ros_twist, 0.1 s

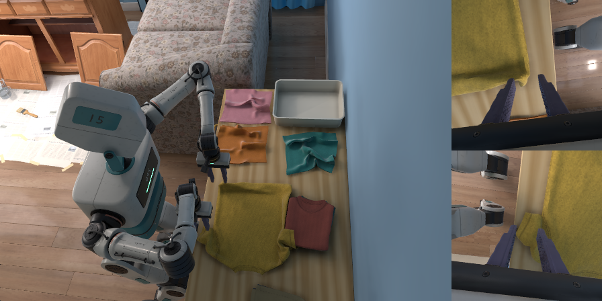R 297 -38 69, 2 0 -100, 100 0 2, 40. L 333 187 69, 2 0 -100, -100 0 -2, 45. Base. Camera 656 -701 1493, -18 58 -79, 98 14 -11

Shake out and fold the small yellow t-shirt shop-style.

right_twist: {linear: {x: -0.017, y: 0.002, z: -0.096}, angular: {x: -0.06, y: -0.15, z: 0.02}}
right_gripper: {position: 0.040}
left_twist: {linear: {x: -0.013, y: -0.030, z: -0.094}, angular: {x: 0.06, y: -0.18, z: 0.00}}
left_gripper: {position: 0.045}
cmd_vel: {linear: {x: 0.000, y: 0.000}, angular: {z: 0.00}}
